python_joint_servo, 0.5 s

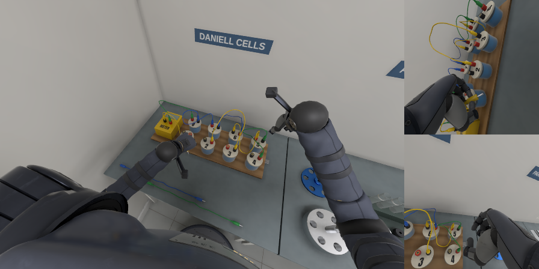R joints 40 20 -39 115 13 -106 72, 548 -100 317, 11 23 -97, 90 -43 0, 9, tips 18 30 107, 18 64 108, 6 44 74, -10 40 66, -21 39 60. L joints -8 27 -17 121 2 -62 -13, 452 239 127, 27 40 -88, -83 56 0, 2, tips 18 -34 106, 18 -58 108, 7 -44 65, -10 -42 58, -21 -41 53. Torso joints 900. Base. Camera 119 26 753, 56 21 -80, 35 -94 0
right.servo_j([0.705, 0.344, -0.683, 2.015, 0.230, -1.847, 1.264])
right.gripper.move(0.009)
right.move_thumb(0.018, 0.030, 0.107)
right.move_index(0.018, 0.064, 0.108)
right.move_middle(0.006, 0.044, 0.074)
right.move_ring(-0.010, 0.040, 0.066)
right.move_little(-0.021, 0.039, 0.060)
left.servo_j([-0.145, 0.467, -0.301, 2.112, 0.032, -1.083, -0.220])
left.gripper.move(0.002)
left.move_thumb(0.018, -0.034, 0.106)
left.move_index(0.018, -0.058, 0.108)
left.move_middle(0.007, -0.044, 0.065)
left.move_ring(-0.010, -0.042, 0.058)
left.move_little(-0.021, -0.041, 0.053)
torso.move(0.900)
base.move(0.000, 0.000, 0.000)

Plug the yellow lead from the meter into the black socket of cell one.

right.move_thumb(0.018, 0.031, 0.106)
left.servo_j([-0.067, 0.352, -0.384, 2.037, -0.460, -1.122, -0.197])
left.gripper.move(0.000)
left.move_thumb(0.018, -0.037, 0.104)
left.move_index(0.019, -0.055, 0.106)
left.move_middle(0.007, -0.045, 0.065)
left.move_ring(-0.010, -0.041, 0.058)
left.move_little(-0.021, -0.041, 0.052)
